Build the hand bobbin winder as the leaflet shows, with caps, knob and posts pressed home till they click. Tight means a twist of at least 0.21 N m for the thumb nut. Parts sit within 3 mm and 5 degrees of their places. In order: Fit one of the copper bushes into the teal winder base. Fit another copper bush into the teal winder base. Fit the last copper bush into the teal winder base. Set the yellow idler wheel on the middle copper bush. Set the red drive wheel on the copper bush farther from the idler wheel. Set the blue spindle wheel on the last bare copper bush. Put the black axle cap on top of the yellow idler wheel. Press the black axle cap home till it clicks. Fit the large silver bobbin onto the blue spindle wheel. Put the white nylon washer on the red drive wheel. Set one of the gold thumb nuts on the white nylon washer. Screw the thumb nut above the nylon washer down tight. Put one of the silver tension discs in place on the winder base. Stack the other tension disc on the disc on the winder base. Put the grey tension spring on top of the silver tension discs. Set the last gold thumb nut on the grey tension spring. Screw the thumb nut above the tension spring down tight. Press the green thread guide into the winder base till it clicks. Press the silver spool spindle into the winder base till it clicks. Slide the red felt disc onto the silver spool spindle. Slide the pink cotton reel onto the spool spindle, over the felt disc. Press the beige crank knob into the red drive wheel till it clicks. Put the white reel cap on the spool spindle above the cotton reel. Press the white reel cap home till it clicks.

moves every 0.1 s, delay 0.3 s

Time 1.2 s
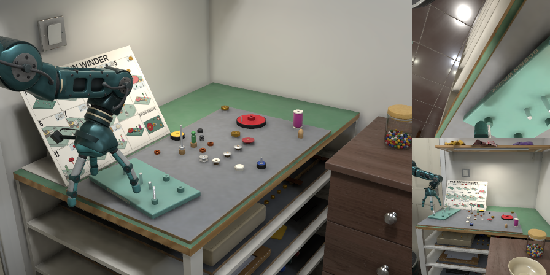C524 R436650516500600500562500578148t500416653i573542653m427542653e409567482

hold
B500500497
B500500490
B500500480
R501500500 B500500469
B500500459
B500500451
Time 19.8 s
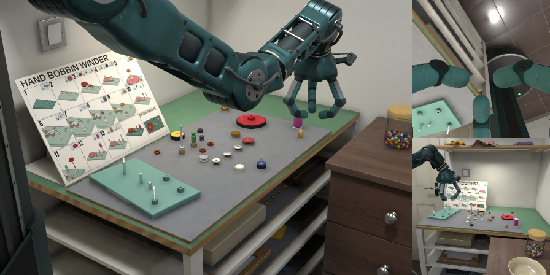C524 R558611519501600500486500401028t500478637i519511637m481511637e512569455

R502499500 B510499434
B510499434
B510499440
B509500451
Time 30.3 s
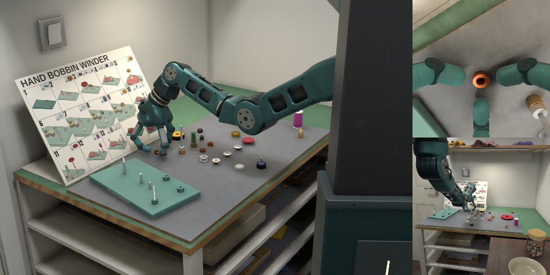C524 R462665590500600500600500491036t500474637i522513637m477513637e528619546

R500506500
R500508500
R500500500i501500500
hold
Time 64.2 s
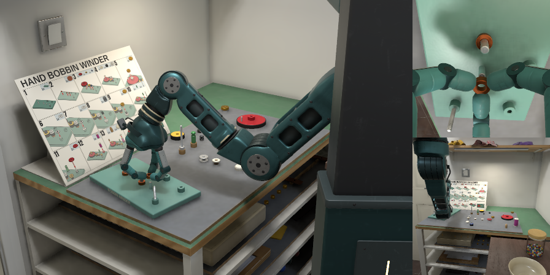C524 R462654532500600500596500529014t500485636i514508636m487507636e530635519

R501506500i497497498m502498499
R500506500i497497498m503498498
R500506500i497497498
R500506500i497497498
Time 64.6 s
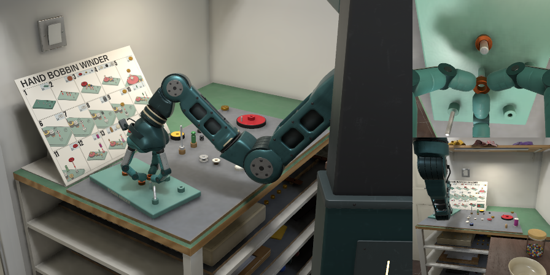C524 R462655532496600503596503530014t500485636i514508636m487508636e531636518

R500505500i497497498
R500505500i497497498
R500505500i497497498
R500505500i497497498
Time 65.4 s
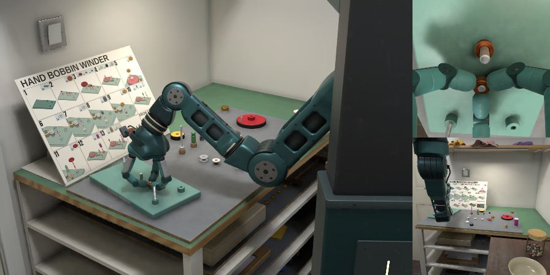C524 R462660532496600502596503529014t500485636i514508636m487508636e534638517

Ri497497498
Ri497496498m502498499
Ri497496498m502498499
Ri497496498m502498499
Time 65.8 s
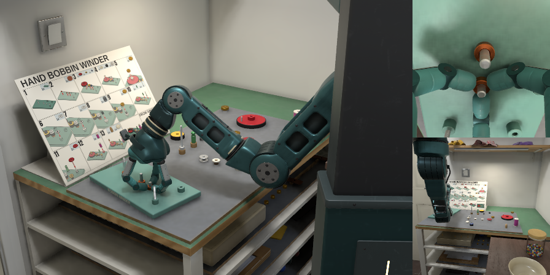C524 R462662532496600503595503530014t500485636i514508636m487507636e535639517

Rt500502499i497497498m502498499
Rt500501500i499499500m501499500
Rt500499500i501500500m499500500
Rt500498500i501501500m499501500
Rt500498500i502501500m498501500
Rt500497500i502501500m497502500
Rt500495500i505503500m495503501
Ri505503500m494504501
Ri505503500m494504501
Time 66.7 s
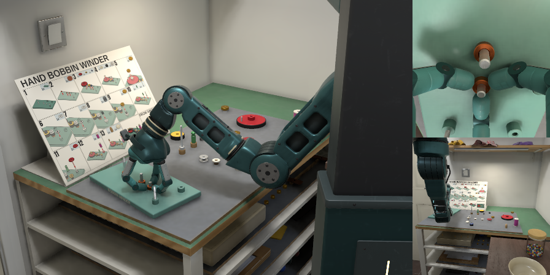C524 R462662532496600503596503529018t500482636i515509636m486508635e535639517

Ri502501500
Rm495503502
Ri499500500
hold
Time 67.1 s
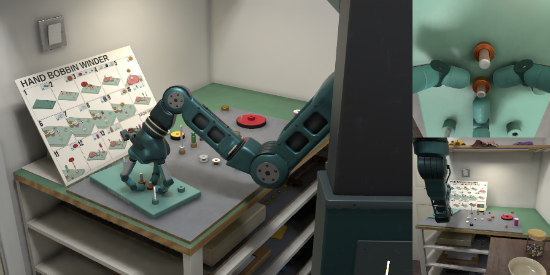C524 R462662532496600502596503529028t500478636i520512636m481511635e535639517

Rm498501502
Rm498501502
Rm499501503
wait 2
R499487500
R499474503m499501502
R495469516501502500500m501499500
R492472530500504500500m502499498
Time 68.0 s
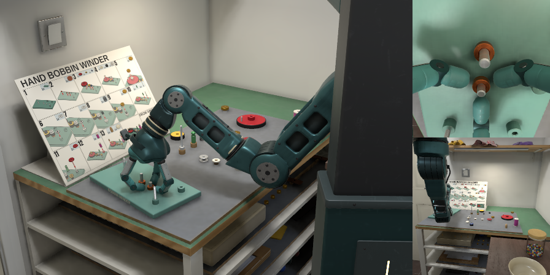C524 R463661532497600502596503529029t500478636i520511636m479512637e534638518

R490482543500505500500
R491493551500505499500
R494498554500505500500
R497498554500506500500
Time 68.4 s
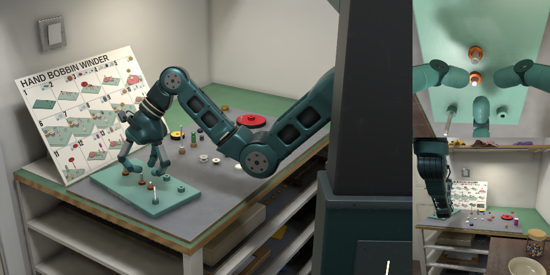C524 R460649541496600503597503526029t500478636i520511636m480512637e527631525

R500497554500506500500
R504497554501506501500
R508497553501506501500
R510497552500507500500
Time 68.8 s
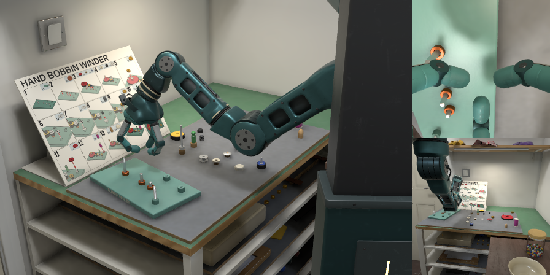C524 R458648564498600502598502518028t500478636i520511636m480511636e525622537

R513497552500507500500
R517497551500506501500
R520497550501506501500
R522500549501507500500
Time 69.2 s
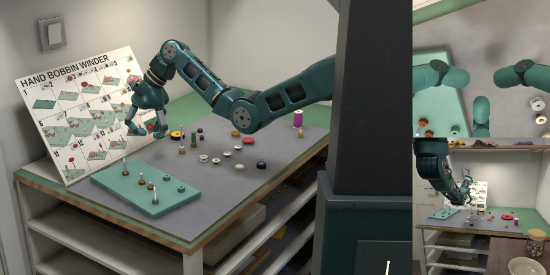C524 R461647588498600502600502508028t500478636i520511636m480511636e526614549

R523511544500507500500
R521523536500506501500
R514531523
R507531511501501500500
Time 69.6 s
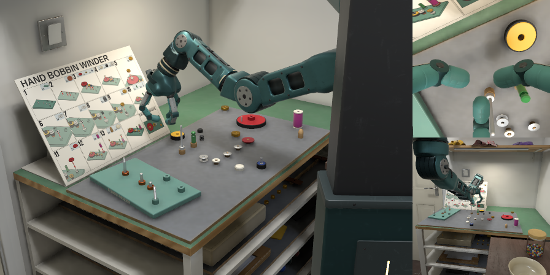C524 R470647609498600503600502498028t500478636i520511636m480511636e531606560

R502519503
R500506500
hold
R500500499
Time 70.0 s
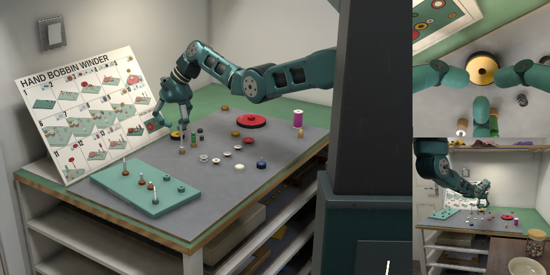C524 R475658618498600502600503494028t500478636i520511636m480511636e534605563

hold
hold
R499502500t500496500i503502500m497501500
R499504500t500491500i507504500m493504500
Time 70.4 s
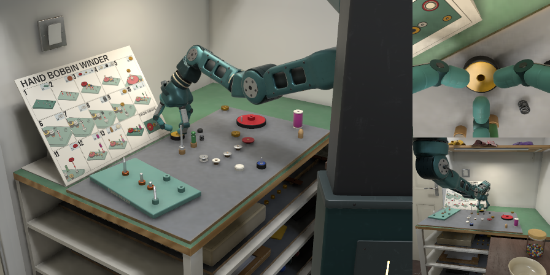C524 R475660618498600503600503494028t500478636i520511636m480511636e534606562

R500504500t500489502i509505502m491505502
R500504500
R500505500
R500505500t500499500
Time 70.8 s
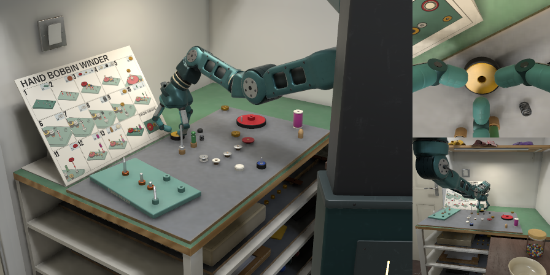C524 R475661618498600503600503494038t500472636i523513636m477513636e534605562

R500505500
R501505500
R500505500
R500505500
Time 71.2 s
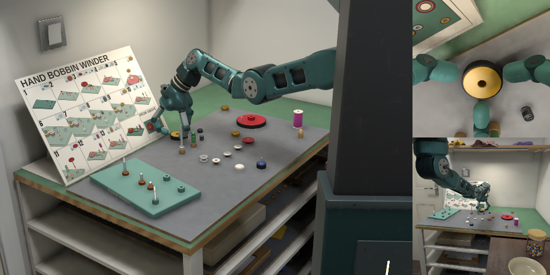C524 R475663618498600503600503494049t500466638i528516638m472516638e534605562

R500503500
hold
hold
Rt500505499i496498499m504498499
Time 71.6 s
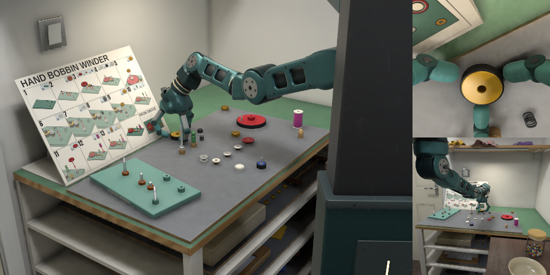C524 R475665618498600503600503494049t500467638i529516638m471516638e534605563

hold
hold
Ri497498499m504498499
Rt500497500i497498498m502499498
Rt500500499i494497497m506497497
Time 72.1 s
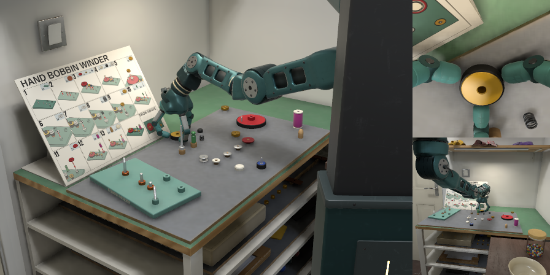C524 R475665618498600503600503494043t500471637i526515637m474515637e534605563

Rt500503498i491495495m508495495
Rt500505498i491495495m509495495
hold
hold
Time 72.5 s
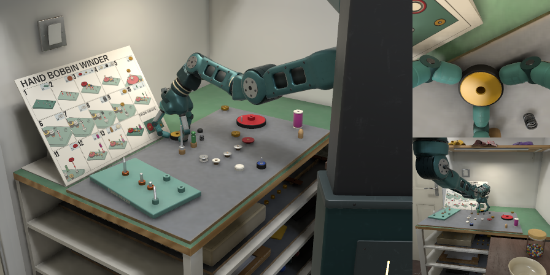C524 R475665618498600503600503494041t500470637i524514636m476514636e534605562

R499486499
R498472497
R493463490500497500500
R488461481499494500500
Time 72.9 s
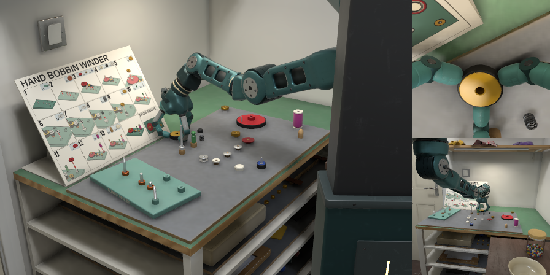C524 R475665618498600503600503494039t500471636i524514636m476514636e534605562

R482467472499491500500
R479477464499489500500
R478488458499487500500
R479494455499486501500
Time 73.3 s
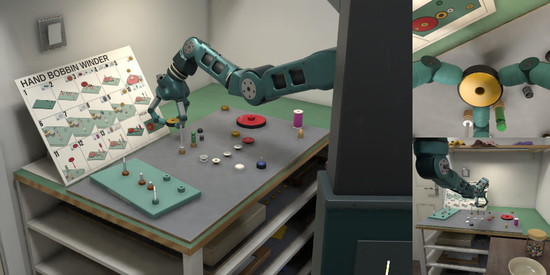C524 R471649612497600503600503500039t500471636i524514636m476514636e531605560

R482497454499486500500
R484497453499486500500
R486498452499486500500
R488498451499485500500
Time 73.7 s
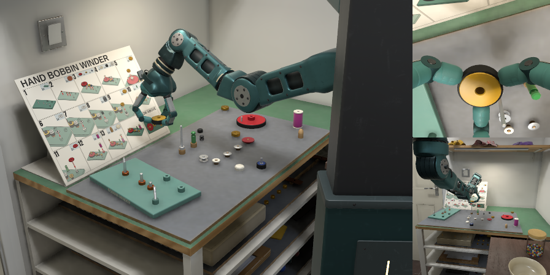C524 R462644594496600501598504519039t500471636i524514636m476514636e526610552

R491498451499485500500
R493498451500485500500
R496498450500485500500
R499499450500484500500
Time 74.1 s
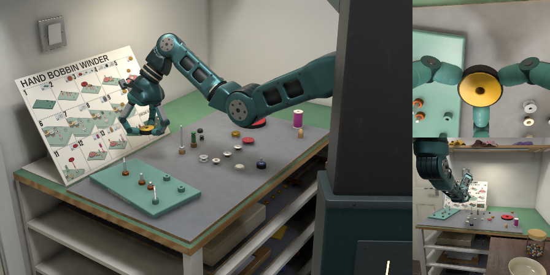C524 R456643572496600500591504540039t500471636i524514636m476514636e522615543

R502502451500484499500
R503508455501485499500
R503517469501490500500
R502523484500495500500
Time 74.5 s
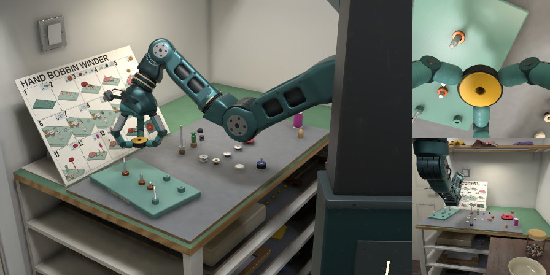C524 R455643551496600500579504561039t500471636i524514636m476514636e521620533

R501517495499498500500
hold
hold
hold
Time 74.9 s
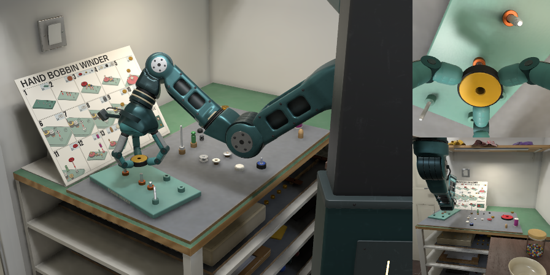C524 R456650539497600500571502571039t500471636i524514636m476514636e523626527

hold
hold
R500501500
R501503500499500501500
R502505499
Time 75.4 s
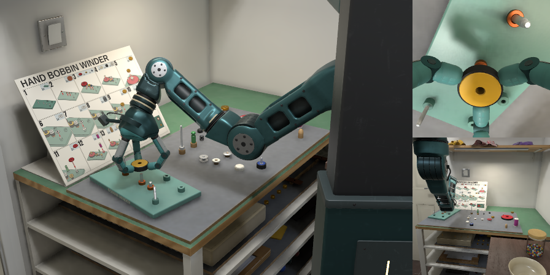C524 R456651539496600500571503571039t500471636i524514636m476514636e523626528

R501506500
R501506500
R500506500
R500505500500500501500
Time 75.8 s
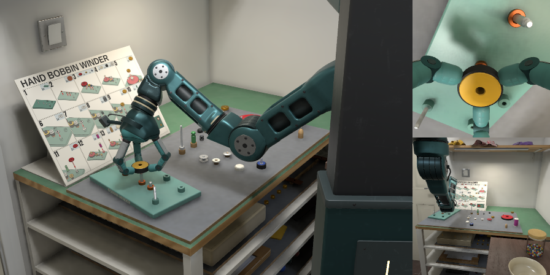C524 R456652539495600499571504571039t500471636i524514636m476514636e524627528

R500504500
R500504500
R500504500
R500505500
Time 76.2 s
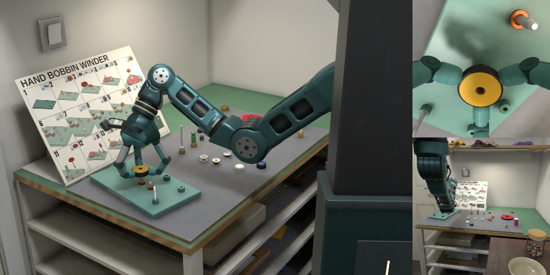C524 R456655539495600499571505571039t500471636i524514636m476514636e525628527

R500505500
R501505500t500504498
R500505500
R500504500
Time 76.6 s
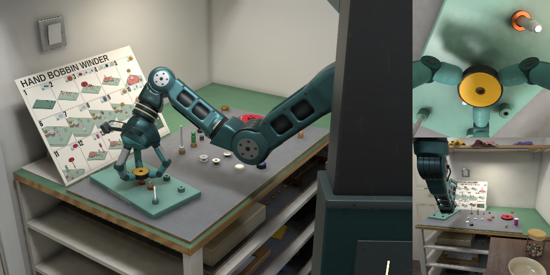C524 R456657539495600499571505571039t500471636i524514636m476514636e526628527

R500504500
R500504500
R500503500
hold
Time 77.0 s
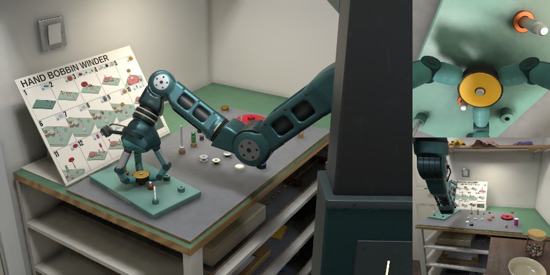C524 R456659539495600499571505571039t500471636i524514636m476514636e526629527

hold
Rt500503499i492496497m508496497
Rt500501500i496498499m504498499
Rt500499500i500500501m500500501
Ri501500500m499500500
Rt500498499i501501499m499501499
Rt500498500i502501499m498501499
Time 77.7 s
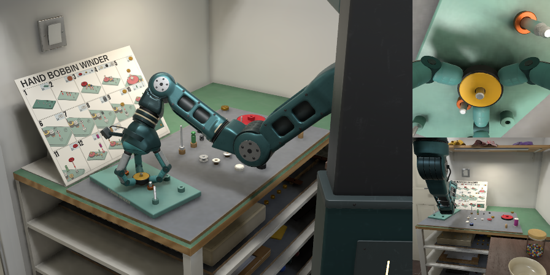C524 R456660539495600499571505571040t500471636i524514636m476514636e527629526

Rt500497501i503502500m497502500
hold
Ri502501501m498501501
Rt500500501m499501502
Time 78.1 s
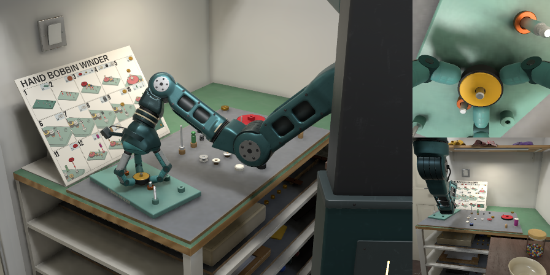C524 R456660539495600499571505571044t500468636i526515636m474515636e527630526

hold
Ri501500501
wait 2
R500499500
R500491500
R501479500
R501467504500501500500
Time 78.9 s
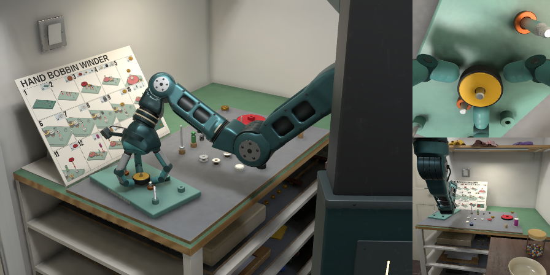C524 R456660539495600499571505571049t500467638i529517638m472516638e526629527

R501460511500502499500
R503465525500505499500
R506478539500507499500
R509490548499509499500
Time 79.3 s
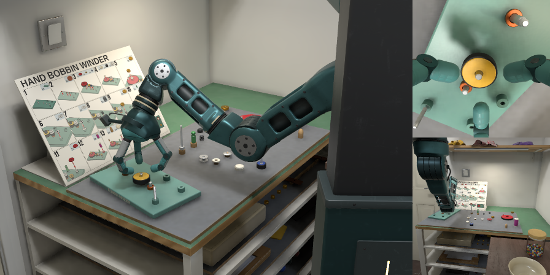C524 R456649540495600499571505570049t500467638i529517638m472516638e524627528

R512496551500510500500
R514499551500510500500
R516500549500509500500
R519500548500509499500
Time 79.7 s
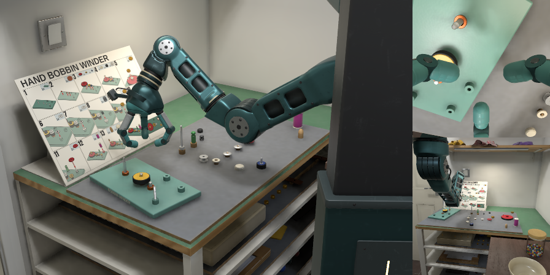C524 R459641557496600499579504561049t500467638i529517638m472516638e522619537

R521500548501510499500
R523500547501510500500
R525499546501509500500
R528500544500509499500
